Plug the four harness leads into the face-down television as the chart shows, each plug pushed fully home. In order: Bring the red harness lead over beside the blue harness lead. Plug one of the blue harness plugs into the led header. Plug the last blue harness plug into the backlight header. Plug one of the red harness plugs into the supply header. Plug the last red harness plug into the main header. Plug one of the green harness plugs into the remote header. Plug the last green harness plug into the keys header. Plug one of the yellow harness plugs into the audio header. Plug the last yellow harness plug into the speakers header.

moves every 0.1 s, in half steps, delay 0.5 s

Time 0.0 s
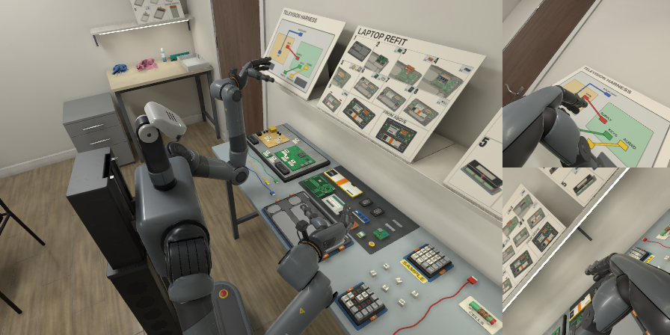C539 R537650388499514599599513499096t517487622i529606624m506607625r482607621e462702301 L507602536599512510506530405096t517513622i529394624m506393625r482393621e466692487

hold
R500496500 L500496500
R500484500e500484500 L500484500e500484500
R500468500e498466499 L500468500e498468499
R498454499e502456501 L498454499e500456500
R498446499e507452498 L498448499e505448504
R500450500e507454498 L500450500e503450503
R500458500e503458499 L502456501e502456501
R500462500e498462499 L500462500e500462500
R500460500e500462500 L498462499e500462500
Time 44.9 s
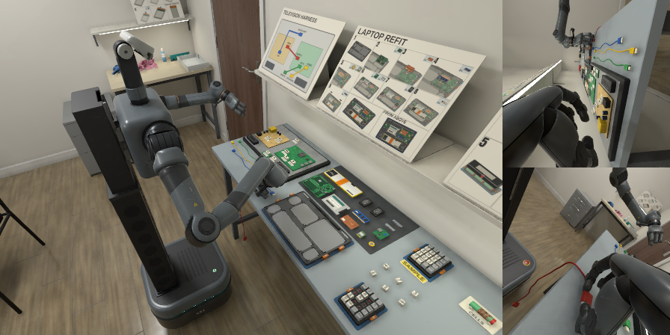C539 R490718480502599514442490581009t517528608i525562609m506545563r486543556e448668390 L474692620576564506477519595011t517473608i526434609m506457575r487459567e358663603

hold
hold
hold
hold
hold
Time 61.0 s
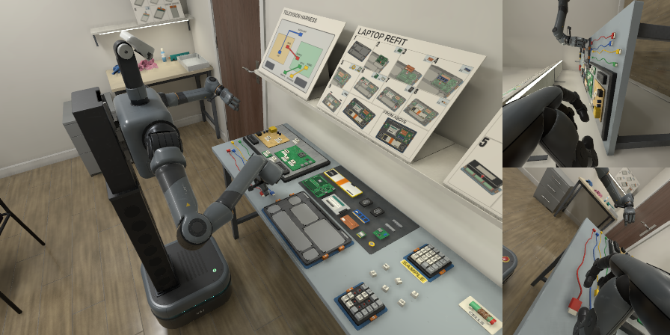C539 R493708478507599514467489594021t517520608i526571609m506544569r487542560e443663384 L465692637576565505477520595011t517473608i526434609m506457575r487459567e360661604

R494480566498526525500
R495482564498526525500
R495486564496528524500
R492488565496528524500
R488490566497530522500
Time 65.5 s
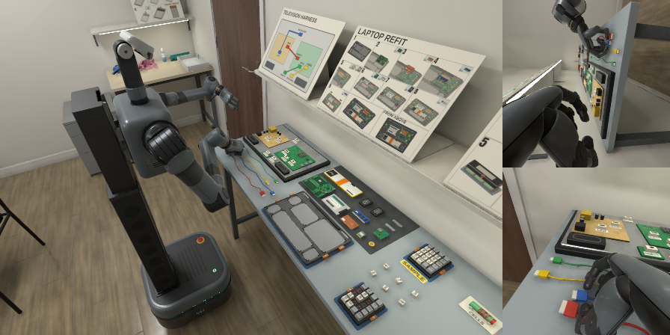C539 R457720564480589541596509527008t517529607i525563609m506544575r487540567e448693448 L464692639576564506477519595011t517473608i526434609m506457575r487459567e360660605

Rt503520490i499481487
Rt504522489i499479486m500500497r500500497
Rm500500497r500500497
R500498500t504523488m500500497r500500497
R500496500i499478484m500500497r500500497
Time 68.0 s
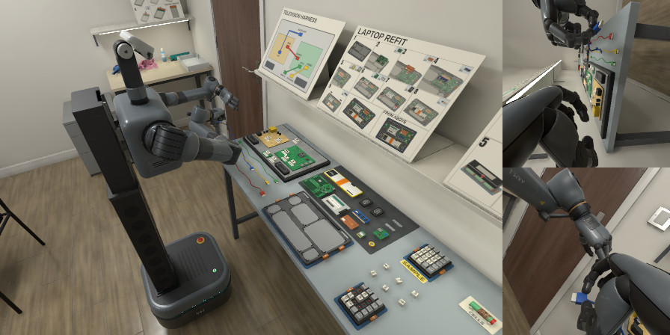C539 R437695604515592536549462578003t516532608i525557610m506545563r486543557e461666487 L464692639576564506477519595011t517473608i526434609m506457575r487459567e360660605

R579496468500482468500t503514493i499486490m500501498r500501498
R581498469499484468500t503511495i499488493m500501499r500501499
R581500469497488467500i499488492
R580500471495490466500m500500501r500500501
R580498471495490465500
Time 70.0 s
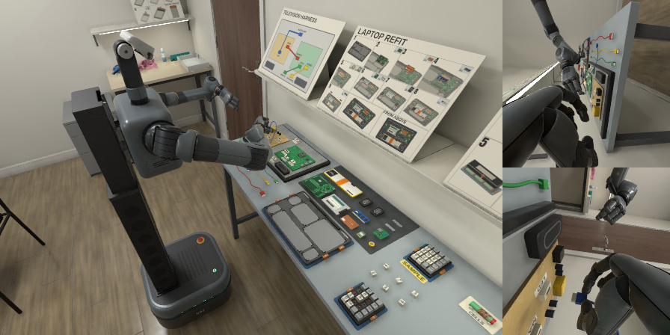C539 R507697583571546553452478585003t516532608i525557610m506546563r486543556e489649454 L464692639576565506477519595011t517473608i526434609m506457575r487459567e360660605

R494528500501506496500
R492530499503506497500
R494528500
R499520497
R499514497
R500512500
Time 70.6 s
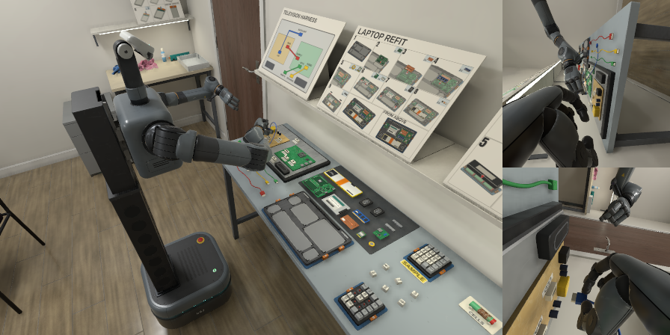C539 R506699584573544553452479585003t516532608i525557610m506546563r486543556e488651455 L464692639576564506477519595011t517473608i526434609m506457575r487459567e360660605

R500510500
R500510500t504516492i499484489
Rt505518491i499482487
Rt506520490i499480486
Rt506522488i498479484
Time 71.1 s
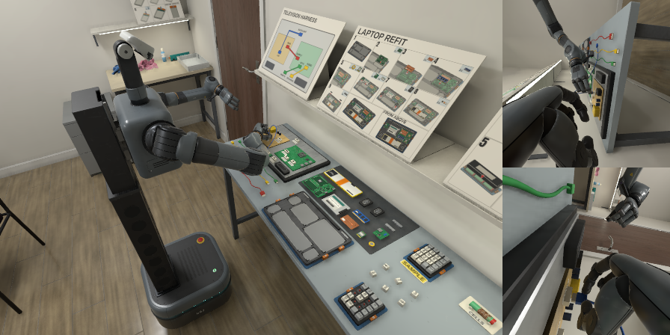C539 R505706583575542551454478586003t516532608i525557610m506546563r486543556e485656456 L464692639576565506477519595011t517473608i526434609m506457575r487459567e360660605

Rt506523487i498478483
hold
Rt507523487
hold
hold
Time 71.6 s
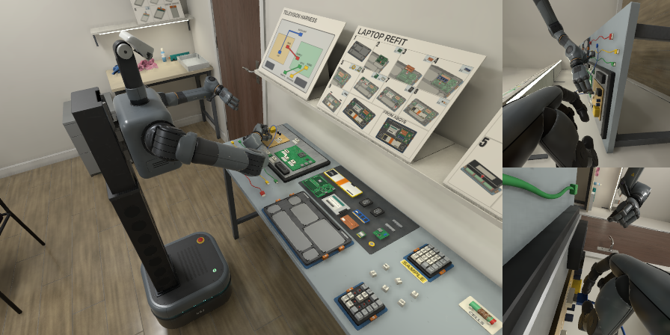C539 R505706583575542551453478586003t515532608i525557610m506546563r486543556e485657457 L464692638576564506477519595011t517473608i526434609m506457575r487459567e360660605

R503510499
R503512499
R501514498
hold
hold
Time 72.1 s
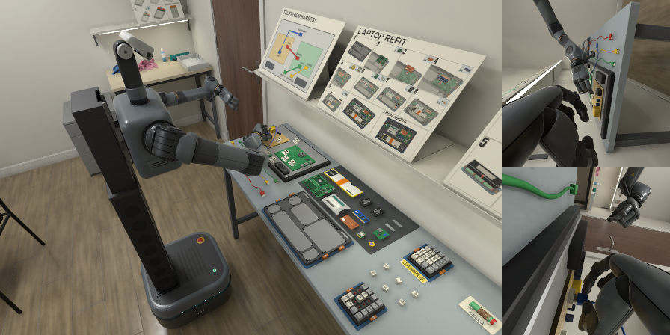C539 R505706584575542551453478586003t515532608i525557610m506546563r486543556e485657457 L464692638576564506477519595011t517473608i526434609m506457575r487459567e360660605

hold
hold
R503508499
R503510499
R500514500
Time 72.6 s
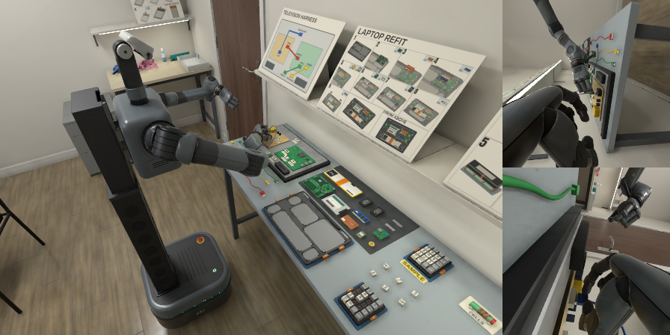C539 R505707583575542551454478586002t514532608i525557610m506546563r486543556e485658457 L464692638576564506477519595011t517473608i526434609m506457575r487459567e360660605

R500518500
hold
hold
R502510501
R502504501
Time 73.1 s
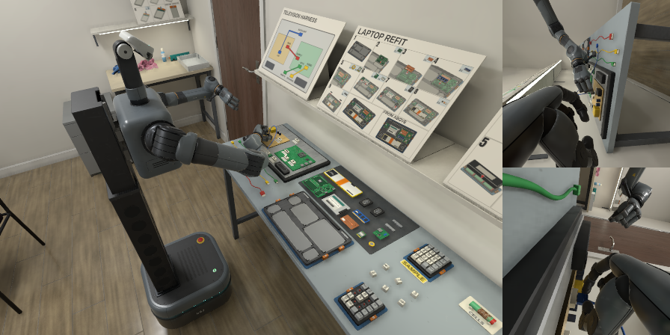C539 R505708583575542551453478586002t514532608i525557610m506546563r486543556e484658457 L464692638576564506477519595011t517473608i526434609m506457575r487459567e360660605

hold
hold
hold
R502504501t505512494i499487492 L500500489497496501500
R502502501t499500500i500499500 L497500473496490505500
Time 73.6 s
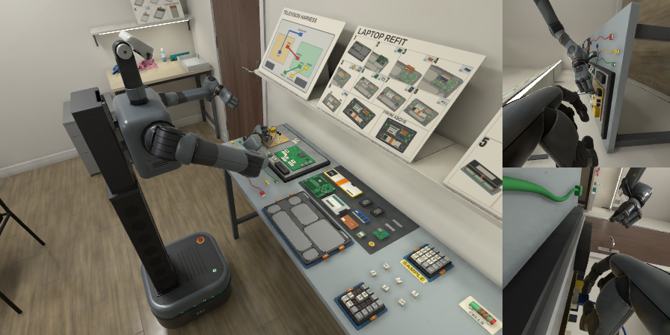C539 R505708583575542551454478586002t513533608i525557610m506546563r486543556e484658457 L464692638576564506477519595011t517473608i526434609m506457575r487459567e360660605

R502500501t500499500i500501500 L491500454493480508500
R500494500t500498500i500502500 L488500438493472508500
R487472493t500498500i500503500e512478491 L487500430494470506500
R473450486499498502500t500497500i500503500e521460482 L485500427492468504500
R456438474496496505500t502497500i501505499m500499504r500499504e528444474 L485500429493466502500
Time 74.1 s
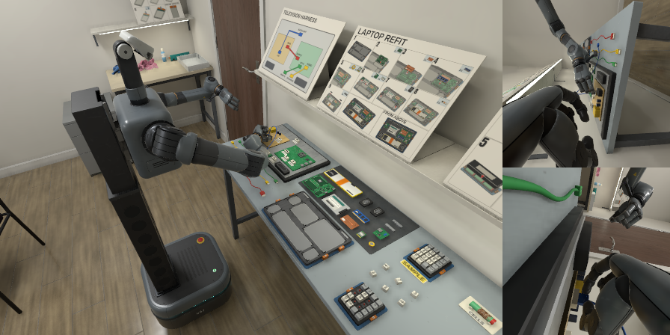C539 R505708583575542551454478586002t513532608i525557610m506546563r486543556e484658457 L464692637575565507474520595011t517473608i526434609m506457575r487459567e359661604

R442430461493494508500t503499500m500500506r500499505 L484500431494466500500
R436436448492494510500t503501500i500502499m500500506r500500506 L486500431492466499500
R437446438492494510500t502501500m500500506r500499505 L486500431490466499500
R453458428493494508500m500499505r500499505e512440441 L488500430488468498500
R473472421493494508500m500499504e505448432 L493502428487470500500
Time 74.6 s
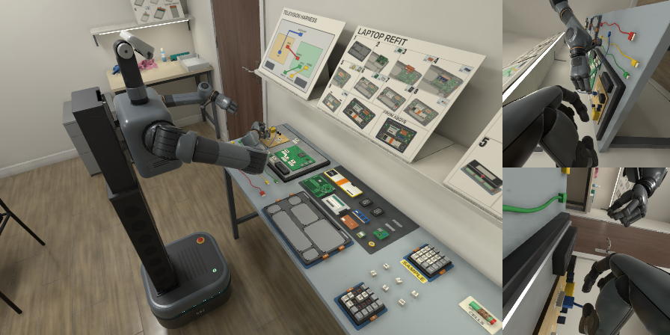C539 R501701581574543552453478585007t513529608i525561610m506546563r486543556e487654455 L460692620567571522448523582011t517473608i526434609m506457575r487459567e339660599

R499486423495496507500m500499503e496468427 L501502430485476499500
R527496435496498505500 L502500441484480498500
R539500442497498503500 L499500455485480501500
R550502435499498504500 L502502452482480504500
R564504427499498504500 L507504437475482506500
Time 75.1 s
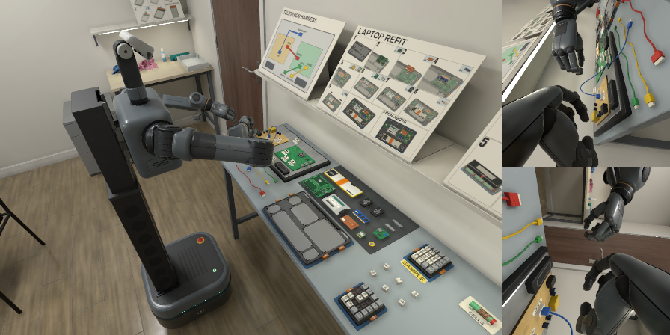C539 R485686564566553553449480584008t517529608i525564609m506544573r487541565e493636441 L456692601557574536424530558011t517473608i526434609m506457575r487459567e326648597

R573508424497498503500 L514506431471486509500
R577510425497498503500 L519506433470490513500
R579512426 L524506438468496514500
R578510423497498501500 L526506443467500516500
R578508423497498503500 L530504449469500517500
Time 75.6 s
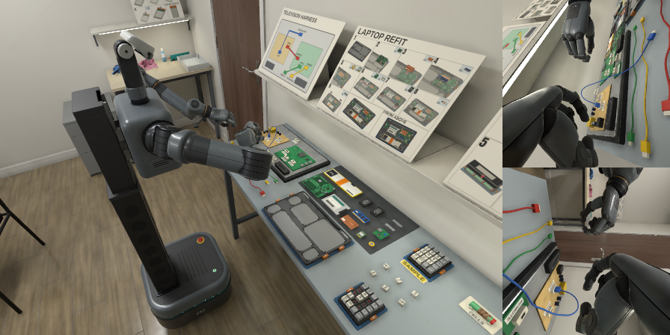C539 R494685546563557553448480583008t517529608i525564609m506544575r487541566e489631420 L456693585548581534414536537011t517473608i526434609m506457575r487459567e337622607

R577506425 L532504452470502519500
R576508427499500502500 L535508455469504521500
R576508427499500502500 L539508456472504520500
R576508427499498504500 L540510459472504520500e567502509
R576508427 L542510460471504522500
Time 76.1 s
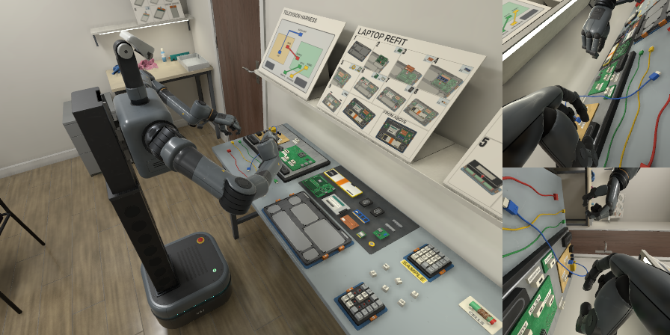C539 R515688525560560553447481583008t517529608i525564609m506544575r487541566e476644400 L462695567535593510408533521011t517473608i526434609m506457575r487459567e346633610

R573506430497500501500 L544512460472502524500
R570506433497500501500 L543514456474502525500
R555504447497500501500 L540518453474498525500
R535504466 L534526451477492524500
R518502485 L523536453479488522500
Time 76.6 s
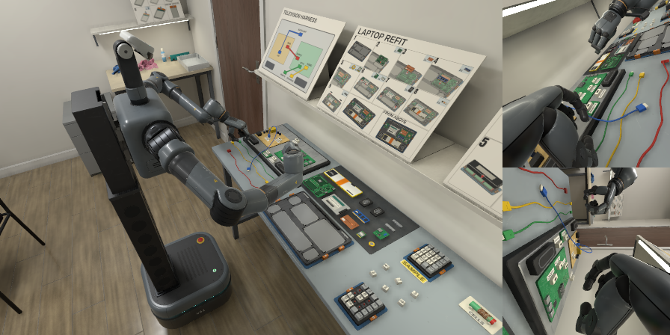C539 R537690504557563553446480582008t517529608i525564609m506544575r487541566e469649395 L472698554516597482403519517011t517473608i526434609m506457575r487459567e363637613

R504500495 L510542459480484521500
L500536468486486516500
L497524480490490509500
L496514492
R499500502 L499506497500498500500
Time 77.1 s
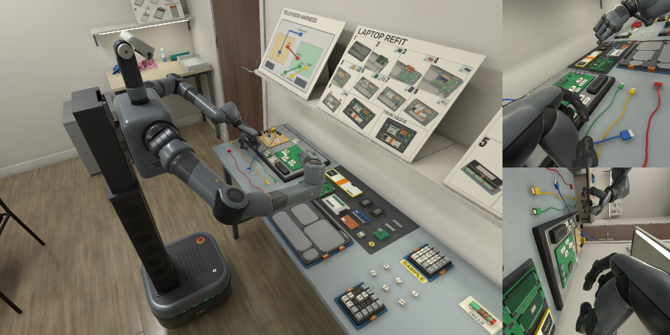C539 R551692490556564552446481582008t517529608i525564609m506544575r487541566e470650396 L482704539495591459401500513011t517473608i526434609m506457575r487459567e384640611

L500500500
hold
hold
hold
L496506488
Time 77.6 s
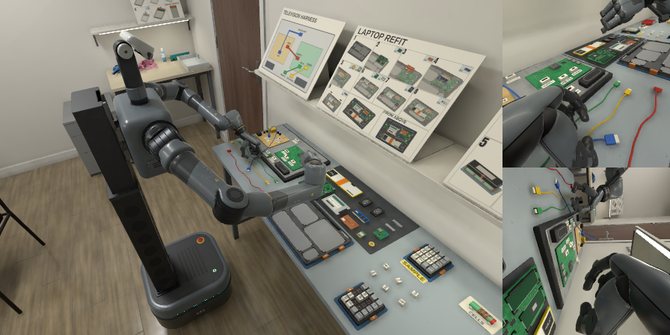C539 R551692490557564552446481582008t517529608i525564609m506544575r487541566e470649396 L482711533489586449401490504011t517473608i526434609m506457575r487459567e389647608

L492514476
L487524466500502500500
L486530461
L490532473
L496530488
L499522496
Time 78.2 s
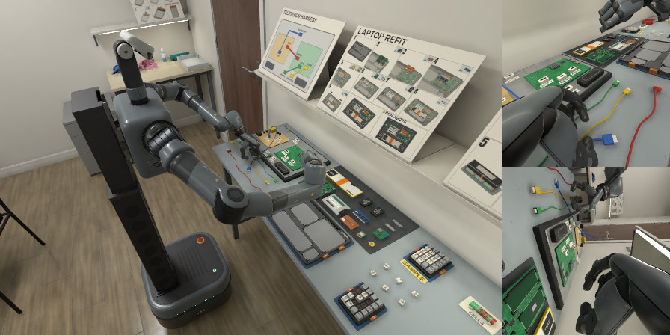C539 R551692490557564552446481582008t517529608i525564609m506544575r487541566e471649396 L481712531489586450401490504011t517473608i526434609m506457575r487459567e389649607

L500514500
L498510499
L498512499
hold
hold
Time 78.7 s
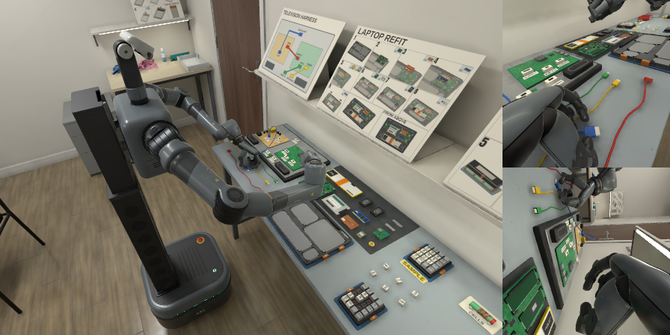C539 R551692490557564552446481582008t517529608i525564609m506544575r487541566e471649396 L479720524489586450401490505011t517473608i526434609m506457575r487459567e389656604

L496506501t500497500i500503500
L493502502t500495500i500505500
L493500502497502503500
Li500505500
L497498501i500505500
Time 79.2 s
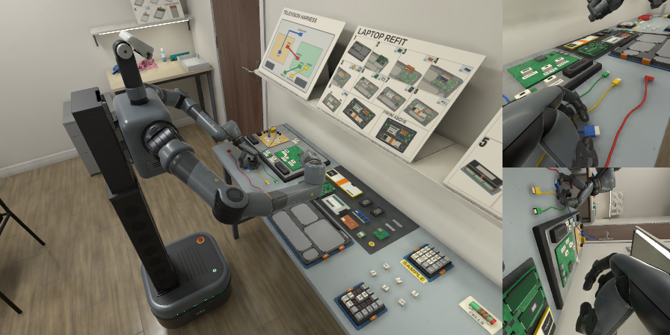C539 R551691490557564552446481582008t517529608i525564609m506544575r487541566e471649396 L479720524490586451400491505011t517473608i526434609m506457575r487460566e389658603

L499492502t500503500i500501500e503490503
L501478503506502496500t501493496i499508495m500500498r500500498e502484507
L504462506512506489500t503483492i499516490m500500497r500500497
L507452511517512483500t503477488i498520486m500500497r500500497
L513448517522514480500t503482492i499516490m500500497r500500497
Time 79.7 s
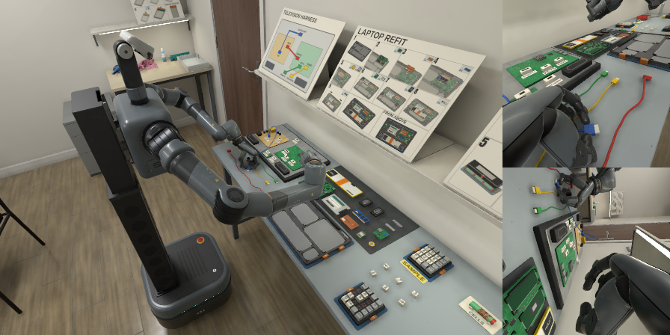C539 R551692490557564552446481582008t517529608i525564609m506544575r487541566e471650396 L478720525489586450401490506004t517469608i525440609m506457575r487459567e389657604

L527454524522516478500t502486494i499513492m500500497r500500497
L541462529522516478500t501491496i499509495m500500497r500500497
L548468532524516479500i499510494m500500497r500500497
L551472535525514477500m500500497r500500497
L553474536523514476500t502489495m500500497
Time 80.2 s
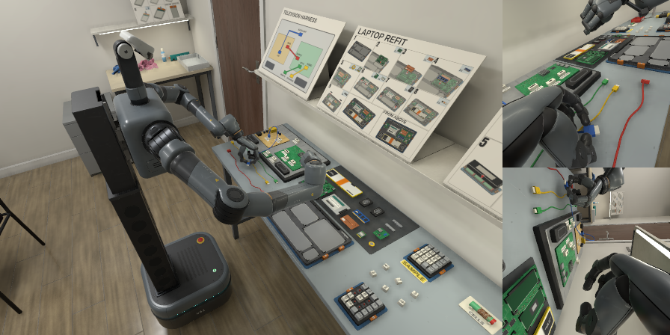C539 R551692490557564552446481582008t517529608i525564609m506544575r487541566e471649396 L480711527494591460401499512003t517469607i525442609m506456572r487459564e389652606

L553474536522516478500t502487494i499513492m500500497r500499497e522476499
L553478536525516477500t503485492i499515490e522474499
L555480536523514476500t503483491i499516489m500499498e518482498
L553482536522514478500t504481489i499518487r500499499e517492495
L553484536525514477500t504479488i498520485e515496495
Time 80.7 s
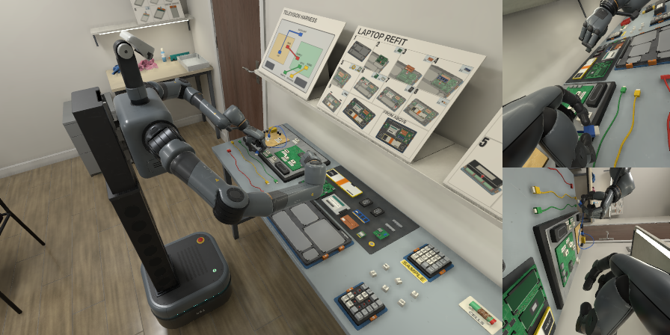C539 R551692490557564552446481582008t517529608i525564609m506544575r487541566e471649396 L494701538512598484406517529003t517468608i525442609m506456567r487459559e394644607

L551486535525516477500e515500493
L551488535523516476500e515500493
L553492537523514476500e516506491
L553496537522514478500
L553498536523516476500
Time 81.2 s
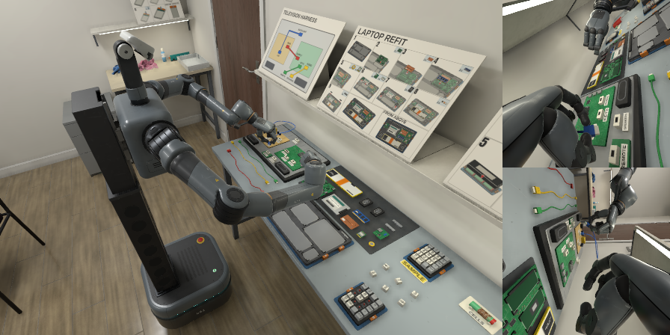C539 R551692490557564552446481582008t517529608i525564609m506544575r487541566e471650396 L510696548532595503416527548003t517468607i525442609m506455564r486458556e400640606

L551500535525516477500
L551502537525514477500
L553502537523514476500
L551506535522514478500
L549508534523516476500
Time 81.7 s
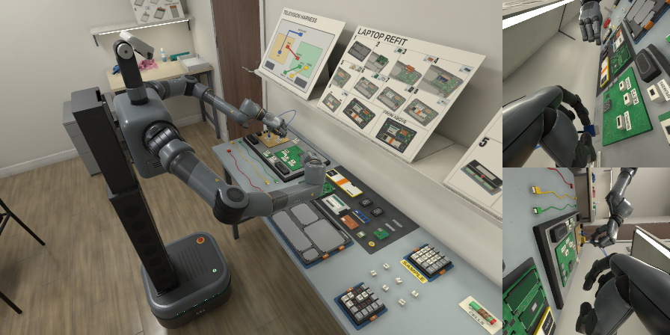C539 R551692490557564552446481582008t517529608i525564609m506544575r487541566e471649396 L524693558551585516429530564003t517468608i525442609m506455564r486457556e403640604

L541518527523516476500
L529530519522512480500
L518528510516508484500
L507520505510506491500
L501508503504504495500t504481490i499519487
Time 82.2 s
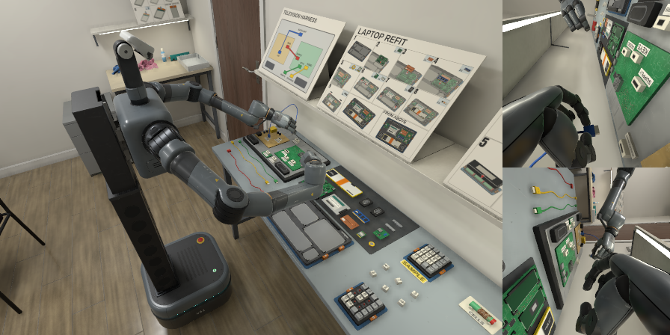C539 R551692490557564552446481582008t517529608i525564609m506544575r487541566e471649396 L539694568570567525446527580003t517468608i525442609m506455564r486457556e409646599

Lt503485492i499515490m500499499r500499499
L500500500t502490495i499511493m500499498
Lt502491496i499510494
Lm500501500
Lm500500501r500500501
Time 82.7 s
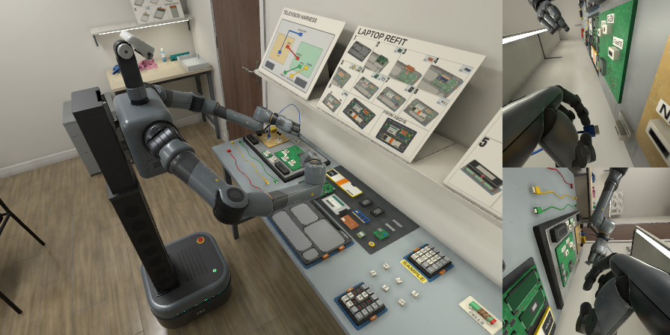C539 R551692490557564552446481582008t517529608i525564609m506544575r487541566e471649396 L545699572581552526458521589003t517468608i525442609m506455564r486457556e412658590

hold
hold
hold
hold
L497508501501494503500
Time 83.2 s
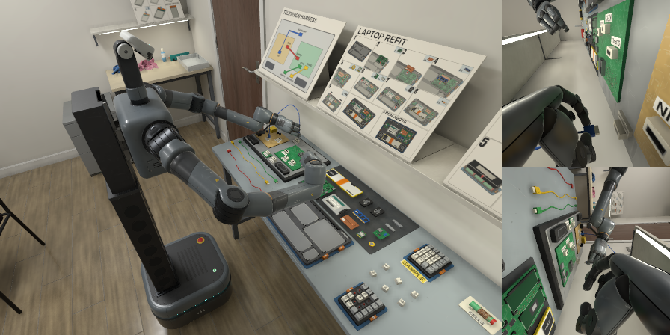C539 R551692490557564552446481582008t517529608i525564609m506544575r487541566e471649396 L546700572582552526458521588003t517468607i525442609m506455562r486457555e412658590

L497518503500490506500
L497522503498490506500
L497522501
L498520499502498501500
L499514502
L500512500499500502500
L498512499497500503500
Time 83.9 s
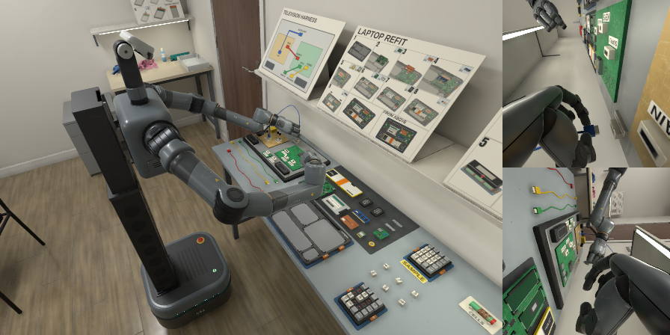C539 R551692490557564552446481582008t517529608i525564609m506544575r487541566e471649396 L545702572579554529455520587003t517468607i525442609m506454563r486456556e412659590

L498510499
L498510499499500504500t503489495i499512492
Lt504487494i499514491
Lt505484492i499516489
Lt505482491i499518488
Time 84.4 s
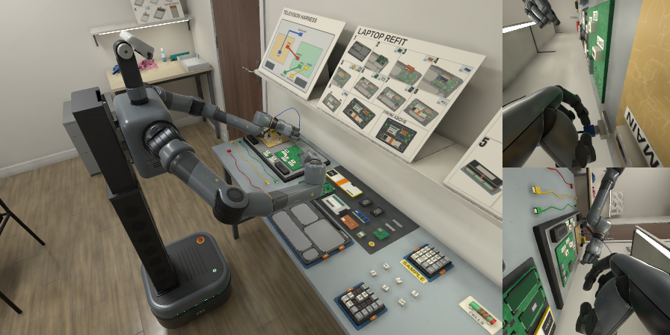C539 R551692490557564552446481582008t517529608i525564609m506544575r487541566e471649396 L545707573577555531452519586003t517468607i525442609m506454563r486456556e412662588

Lt505480490i498519486
Lt506479489i499520485
hold
L500512500499500502500
L500518500498500506500
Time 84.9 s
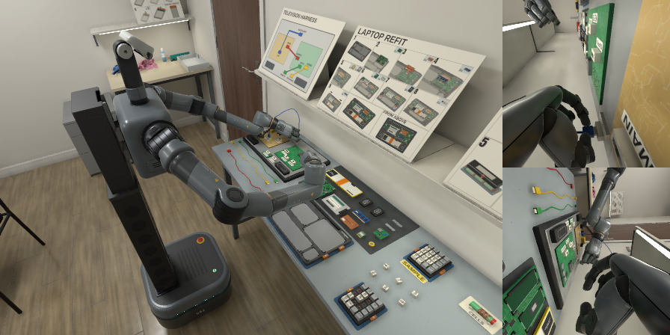C539 R551692490557564552446481582008t517529608i525564609m506544575r487541566e471649396 L544707572576557531452519585003t516468607i525442609m506454563r486456556e412661588

L500522500
L500522500
hold
hold
L499512502
